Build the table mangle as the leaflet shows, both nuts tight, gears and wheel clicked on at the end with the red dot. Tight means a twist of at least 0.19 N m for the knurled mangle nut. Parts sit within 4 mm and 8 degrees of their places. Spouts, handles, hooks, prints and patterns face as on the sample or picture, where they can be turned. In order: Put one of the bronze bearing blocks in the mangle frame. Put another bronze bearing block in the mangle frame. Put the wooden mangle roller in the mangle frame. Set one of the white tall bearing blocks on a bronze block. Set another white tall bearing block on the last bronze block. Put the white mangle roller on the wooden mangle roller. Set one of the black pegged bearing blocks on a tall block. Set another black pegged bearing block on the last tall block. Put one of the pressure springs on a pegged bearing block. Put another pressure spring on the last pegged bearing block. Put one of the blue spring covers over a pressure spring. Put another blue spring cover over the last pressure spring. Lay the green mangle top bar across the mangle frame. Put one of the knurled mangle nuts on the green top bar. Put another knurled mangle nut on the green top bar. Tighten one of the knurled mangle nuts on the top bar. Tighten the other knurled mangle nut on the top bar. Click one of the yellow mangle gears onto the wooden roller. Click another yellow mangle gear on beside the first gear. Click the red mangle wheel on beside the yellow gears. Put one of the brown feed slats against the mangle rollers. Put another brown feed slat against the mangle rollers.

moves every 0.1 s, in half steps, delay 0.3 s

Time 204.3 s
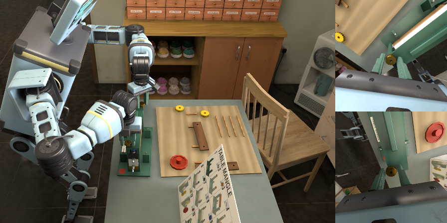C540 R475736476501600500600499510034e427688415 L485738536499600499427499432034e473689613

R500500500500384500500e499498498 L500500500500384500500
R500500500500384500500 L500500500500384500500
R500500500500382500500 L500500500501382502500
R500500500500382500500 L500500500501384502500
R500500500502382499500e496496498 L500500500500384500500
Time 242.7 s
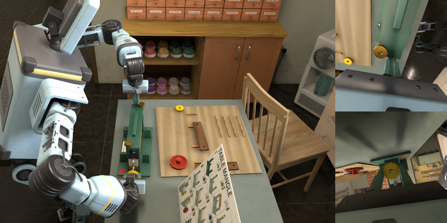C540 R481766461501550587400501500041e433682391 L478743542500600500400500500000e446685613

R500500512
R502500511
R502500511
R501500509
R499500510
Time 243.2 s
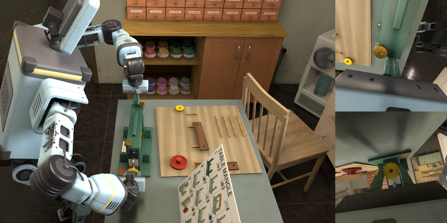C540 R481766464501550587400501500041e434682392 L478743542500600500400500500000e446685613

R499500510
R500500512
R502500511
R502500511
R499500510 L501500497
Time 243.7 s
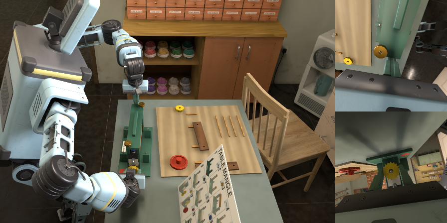C540 R481766467501550587400501500041e435683392 L478743542500600500400500500000e446685613

R499500510
R501500509 L500500496
R502500511 L500500493
R499500514 L501500490
R500500519 L502500487
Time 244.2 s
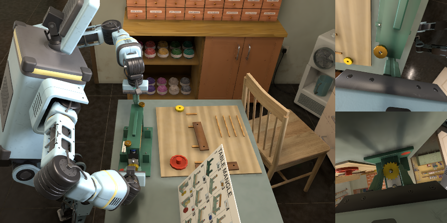C540 R481766470501550587400501500041e436683392 L478743542500600500400500500000e446685613

R498500520 L501500486
R500500519
hold
hold
R499500514 L500500488
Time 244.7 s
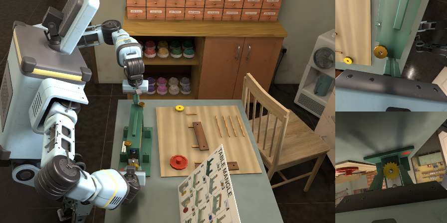C540 R481766470501550586400501501041e436683392 L478743542500600502400500500000e447685612

R500500512 L500500493
R499500505 L500500496
R500500500 L502500499
R500500493
R501500490
R499500491 L499500498
hold
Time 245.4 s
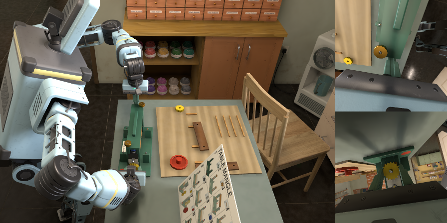C540 R481766470501550587400501500041e436683392 L478743542500600501400500500000e446685613

hold
R500500500 L500490507
R500500504 L500476519
R499500505 L498458543502502499500e485470533
R499500505500502500510 L494446567502504499500e474462553
L480448594505512497500
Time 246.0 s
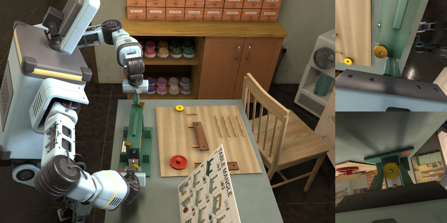C540 R481766469501550587400501500041e436683392 L478742543500600500400500500000e446685613

R499500498 L466460614509518495500
R500494484e487502498 L460466623510522494500
R501488467 L456468625511522496500
R503478451499498498500 L456470625511522496500
R508472444498498497510 L458470624511524496500
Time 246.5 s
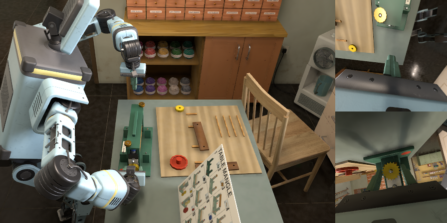C540 R481766470501550587400501501051e436683392 L474730563503600504400502508000e437677630

R528474462494496490500 L456470625511524496500e403492580
R556480487490494480500 L456470625512522497500e397492569
R583486518484488470500 L457470626512522497500e392496561
R598492541479484461500 L458470624512522497500
R591496569475480459500 L458468624512522497500
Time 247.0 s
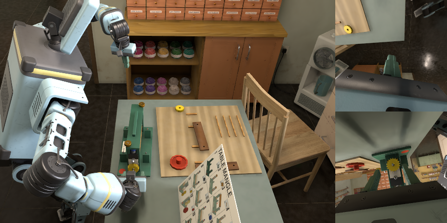C540 R483760459502552586400505499061e430679391 L463722596510599512405506530000e415674654

R575498590472476461500 L458470624513522499500
R558500600472474465500 L459472618513520499500
R547504600472476470500 L461472610512520497500
R540506602473476472500 L466474598511518498500e416510509
R543506602473476472500 L469478589511516498500
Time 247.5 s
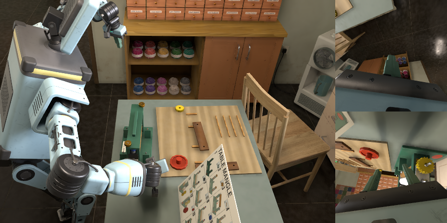C540 R506758472508566575409535479061e445684394 L452713630516597520413504550000e384676668

R547504605472474470500 L477482570509512499500
R549504608470474466500 L484488547505508501500
R550504610469474465500e595562599 L492494526504504500500
R551504612469472468500e593546612 L497498511502502499500
R550502614469472468500
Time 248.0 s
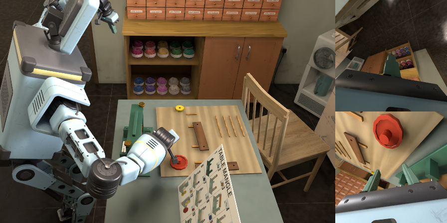C540 R518759500512580559429548449061e468701406 L443707655522594525422501563000e364680670

R549502613469472468500
R549500613470472466500
R549502613469472468500
R546502615469470468500e539490642
R540500616467470469500e526482643
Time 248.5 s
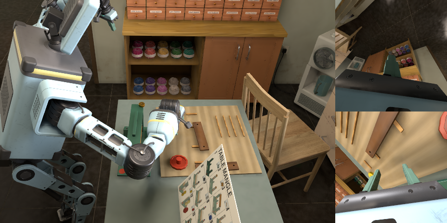C540 R531760531525589539461546420061e491713437 L442706659522594526424500565000e361681670

R520500614465470470500e514472643
R489502609462470476500e502470639
R471506595464472482500e489476626
R464516576469478488500
R472524550479484492500
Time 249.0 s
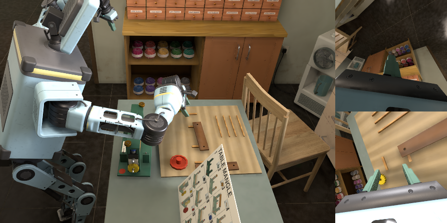C540 R541759563542588522496526403061e501711475 L442706659522594526424500565000e361680670

R482536528488492496500
R493534511496496498500
R498526504500498500500
R500516500
hold
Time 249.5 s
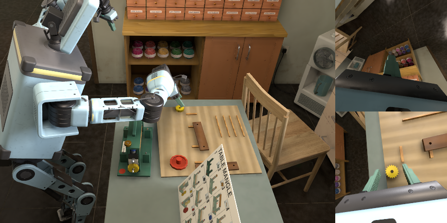C540 R534764580549587508515501401061e497709500 L442706659522594526424500565000e361681670

R500502500
hold
hold
R501508497
R499518498
R500526500
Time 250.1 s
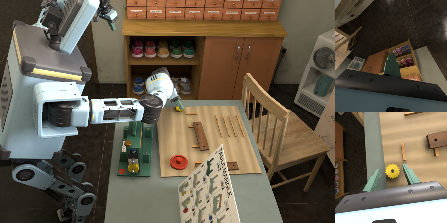C540 R534768581549587508516501401061e496711501 L442706659522594526424500565000e361681670

R500528500
R500524500
R500518500
hold
R500504500
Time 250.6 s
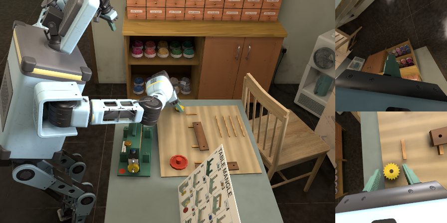C540 R534774581549587508515501401061e495713501 L442706659522594526424500565000e361681670

R500502500500500500460
R500502500500500500460
R500500500500500500460
R500500500500500500460
R500500500500500500490
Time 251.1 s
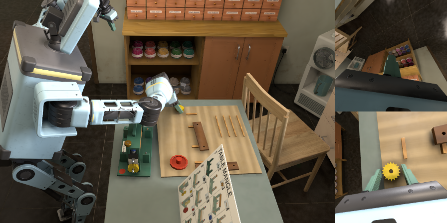C540 R534776581549587508515501401048e495714501 L442706659522594526424500565000e361681670

R500500500500500500490
R500500500500500500490
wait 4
R500486500
R499470498
R503446493503502501500
R510430485507506503500
R526430461518512506500
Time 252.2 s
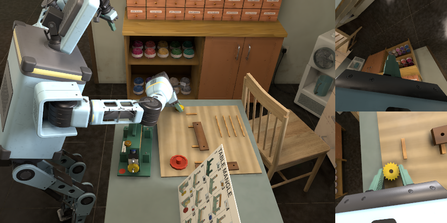C540 R534774581549587508515501401042e495714501 L442706659522594526424500565000e361681670

R539444432528520511500
R536462406535526516500
R520476390538530521500e510504358
R492488383537532527500
R467494384533530531500
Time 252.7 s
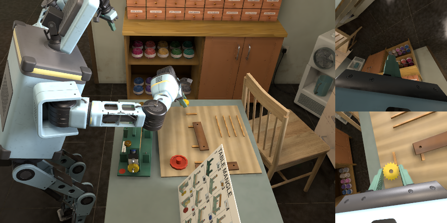C540 R540758570545587517504517402042e500708488 L442706659522594526424500565000e361681670

R454500385531528532500
R450502386531528532500
R447502385531528535500
R448500387531528535500e429480368
R448500387530528534500e418466372
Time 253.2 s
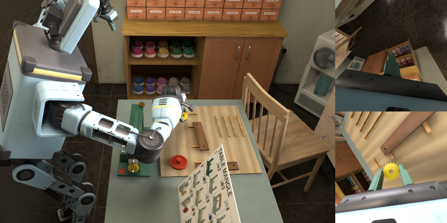C540 R534755538530589535469544416042e497711449 L442706659522594526424500565000e361681670

R450500386530528534500e407454381
R450498386531528535500
R450498386532528534500
R452498389531528532500
R456496393528526530500
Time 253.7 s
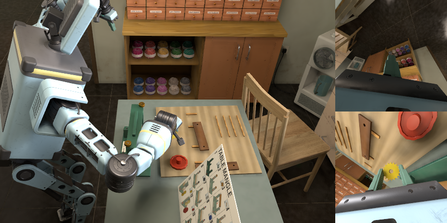C540 R520755508515583554435550442042e477705414 L442706659522594526424500565000e361681670

R458496397528526530500
R457496398528526530500e414452470
R448494406527524533500e418468477
R434492421528522535500e421474482
R426496440523518535500
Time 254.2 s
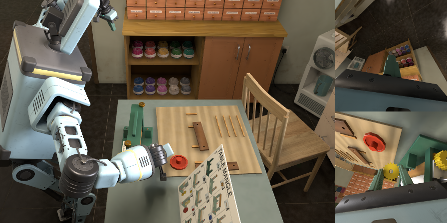C540 R508754478509569572411538475042e450686396 L442706659522594526424500565000e361681670

R425496461519514531500
R431498479514508527500
R440498490512506523500
R454504502509504518500
R471510513504502511500
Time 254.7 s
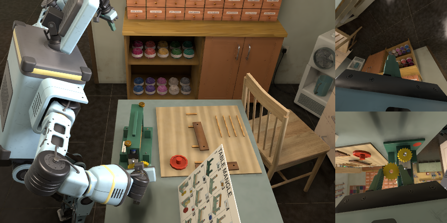C540 R490753461505554584401513497042e430678392 L442706659522594526424500565000e361681670

R484510517501502506500
R493510519
R497508514501500502500
R501504509
R500502504
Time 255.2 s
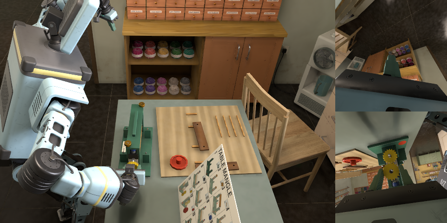C540 R481754463501550587400501501042e427676392 L442706659522594526424500565000e361681670

hold
R501500502
hold
R500500500
Re495506499
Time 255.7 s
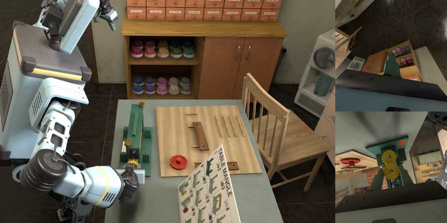C540 R481755464501550587400501501042e428677392 L442706659522594526424500565000e361681670

hold
hold
L501500497
L504502488500498500500
L510506473498496501500
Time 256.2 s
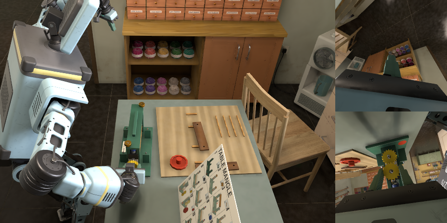C540 R481755465501550587400501501042e427677391 L442706659522594526424500565000e361681670

L518514449494492501500
L526520423491486501500
L536526401489482502500
L540530385488480503500e595480487
L541532379488478503500e601474478
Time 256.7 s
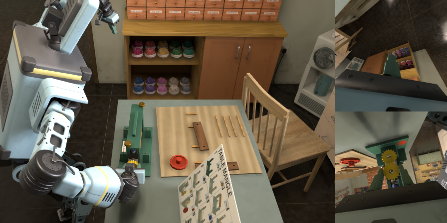C540 R481755465501550587400501501042e427677391 L445708651521595525421501561000e366680670

L541530379488478503500
L541530379488478503500
L543532378488478503500
L541532379488478503500e607496445
L541532379488478503500e602496436
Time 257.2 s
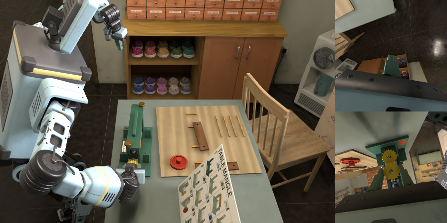C540 R481755465501550587400501501042e428677391 L455716619514597518410504544000e391675666

L541530379489478504500e596498428
L541530379489478504500
L541528379489478504500
L541532379489476504500
L542532381489478504500
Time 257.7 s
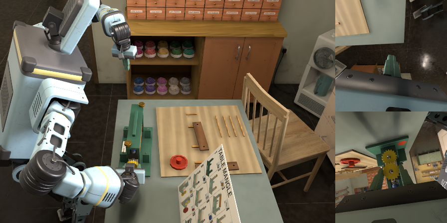C540 R481755465501550587400501501042e427677391 L466724586506599510403504524000e420674650

L540532385490480503500
L532534401492484502500
L521538422494488501500
L511538449
L504536465
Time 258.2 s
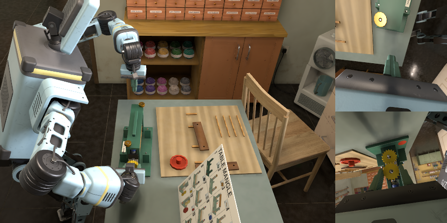C540 R481755465501550587400501501042e427677391 L476733554500600502400500504000e440679625

L501526478
L499516487
L500508493
L501504497
hold
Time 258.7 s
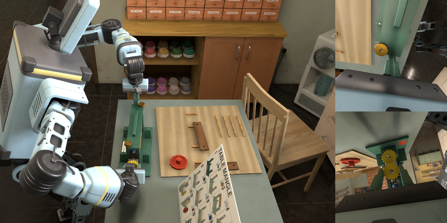C540 R481755465501550587400501501042e427677391 L478742543500600501400500500000e446684613

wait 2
R500500504
R500498507
R501498509
R501500509
R500500512
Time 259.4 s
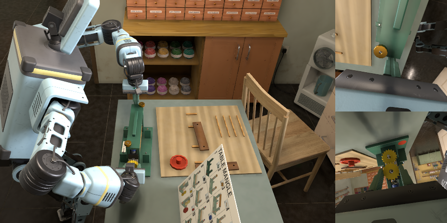C540 R481755465501550587400501501042e428677391 L478742542500600500400500500000e446685613

R500500512
R502500511
R502500511
R500500512 L501502497
R499500510
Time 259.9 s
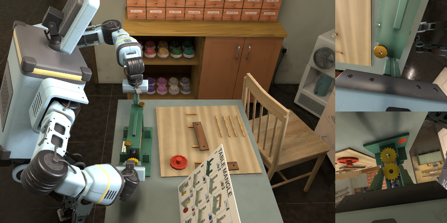C540 R481755468501550587400501501042e429678392 L478742542500600500400500500000e446685613

R499500510 L500502493
R500500512 L499502491
R500500516 L500502488
R501500518 L501502486
R500500519
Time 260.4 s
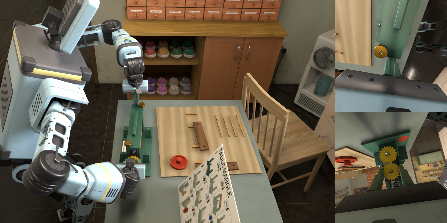C540 R481755470501550587400501501042e430678392 L478742542500600501400500500000e446685613

hold
hold
R499500514 L500502488
R500500512 L500502493
R500500504 L500502496
R499500498 L501502497
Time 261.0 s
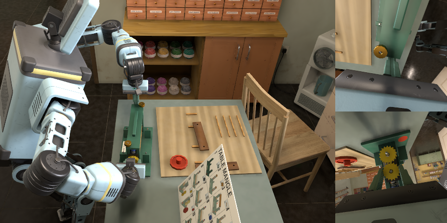C540 R481755470501550587400501501042e430678392 L478742542500600502400500500000e447684612

R500500493
R501500490
hold
hold
hold
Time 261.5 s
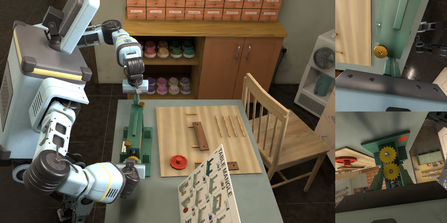C540 R481755470501550587400501501042e430678392 L478743542500600501400500500000e446685613

R500500500
R500500504
hold
R499500503500500500510
R500500500
hold
R502500499
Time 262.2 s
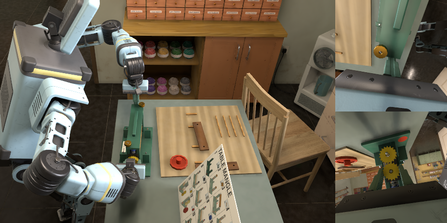C540 R481755470501550587400501501042e430678392 L478743542500600501400500500000e446685613

R501500497
R500494484
R500488469
R503478454
R506472448496498498491e468482501
R518470464483498491500e474476504
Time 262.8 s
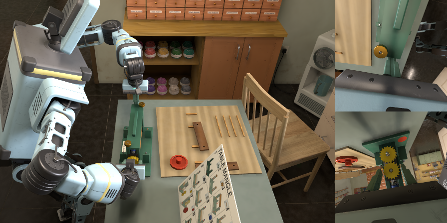C540 R481754468501550587400501501052e429677392 L478743542500600500400500500000e446685613

R533472489473498486500
R546476514461496482500
R553480529453494480500
R554486535453492480500e553464517
R556492534454490481500e563486516
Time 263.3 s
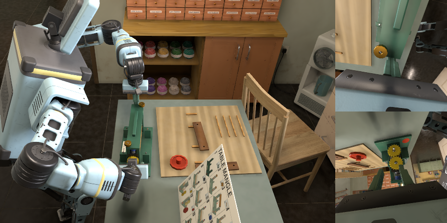C540 R486747460504562578400508499043e423671393 L478743542500600501400500500000e446685613

R556498534455490483500e573510512 Le500494500
R555502537454490486500e583548506
R557504533454490486500e593584507
R554504528458492485500e588604510
R548502525464494487500
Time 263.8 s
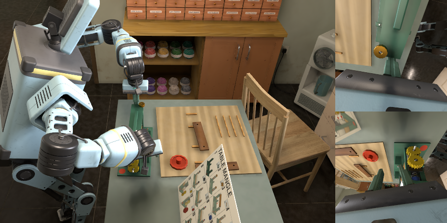C540 R500745470511589545404521483043e438665397 L478743542500600500400500500000e446684613

R544502522465494488500
R546508521462492491500e588646561
R548514525458490493500e591616585
R548518529454488493500e588582596
R548530529448488494500e583558606
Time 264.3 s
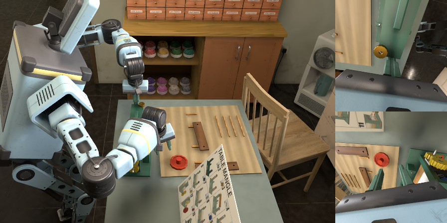C540 R513745477519597512408522468043e462695402 L478743542500600501400500500000e446684613

R548540529444488496500e577528603
R543546525450488498500e562502587
R534550517461490498500e541496564
R520548506477494500500e523492538
R510538501490498499500e511490514
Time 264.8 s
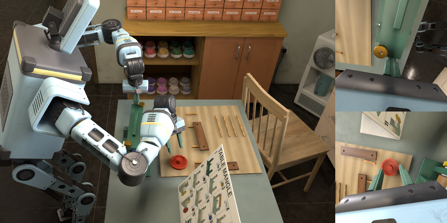C540 R526753485525593471413508452043e485716427 L478743542500600501400500500000e446684613

R502528499497498499500e505492504
R500518500e503494501
R500508500e502490499
R499506498e502492499
hold
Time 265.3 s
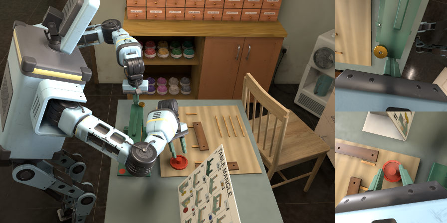C540 R530763487527587458415501448043e491714436 L478743542500600501400500500000e446684613

hold
hold
R500508500
R500520500
R500530500
R500534500
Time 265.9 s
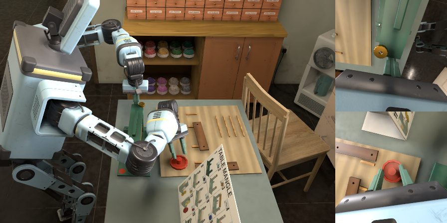C540 R530764487527587458415501448043e491713436 L478743542500600501400500500000e446684613

R500530500
R500522500
R500512500
R500506500
hold
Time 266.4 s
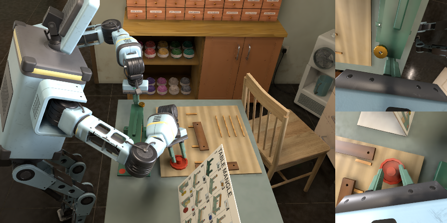C540 R530771487526587458415501448043e491715437 L478743542500600501400500500000e446684613

hold
R500500500500500500460
R500500500500500500460
R499500498500500500466
hold
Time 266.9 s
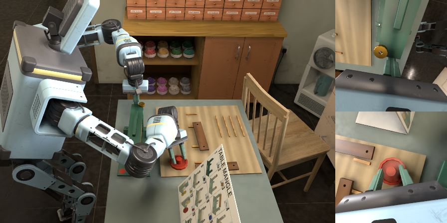C540 R530773487526587458415501448043e491716437 L478743542500600501400500500000e446684613

hold
R502500499
hold
hold
hold
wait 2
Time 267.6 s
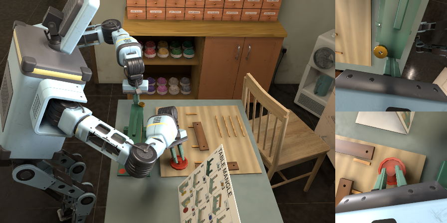C540 R530773487526587458415501448023e491716437 L478743542500600501400500500000e446684613

R500488500
R499472498
R499450494504502500500
R496436486510504501500
R487444466525506503500
R478466443541510506500
R471486429552514506500
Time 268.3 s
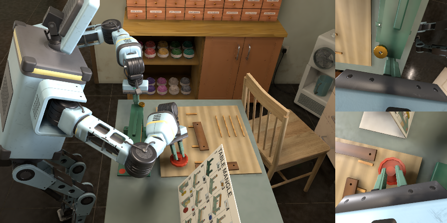C540 R529765486526588460414502448023e491714436 L478743542500600501400500500000e446684613

R467496426557514505500
R462502429558514507500
R458504434559514509500
R450504441558514511500
R441504449558514514500e394428456
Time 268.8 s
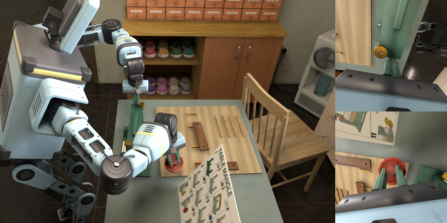C540 R522759470520598498409517462023e473702410 L478743542500600501400500500000e446684613

R433506459557514517500e404448469
R431508467555512518500
R423510474554510519500
R418512480552510520500
R423508486547508520500e447514490
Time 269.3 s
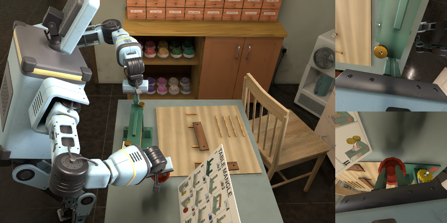C540 R507760457511588546403520484023e443682394 L478743542500600501400500500000e446684613

R434506491542506519500
R444506496534506514500
R453508500528506511500
R466510509521502508500
R480512517513500506500
